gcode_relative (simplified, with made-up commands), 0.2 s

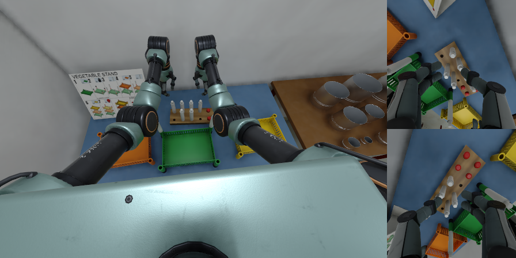R 634 -107 249, 0 0 -100, -83 -56 0, 36, tips 0 -27 145, 12 26 146, -12 26 146. L 648 70 249, -1 0 -100, 79 -62 -1, 36, tips 0 27 145, 12 -26 147, -12 -26 147. Base. Camera 125 -8 793, 44 -5 -90, -11 -99 0

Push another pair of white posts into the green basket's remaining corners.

T1 G91 G1 X-0.4 Y-0.1 Z0.4 A0.0 B0.0 C0.0 S36.0
T2 G91 G1 X-0.2 Y-0.2 Z0.4 A0.0 B0.0 C0.0 S35.6
M100 (base) 17.7 -2.4 0.1
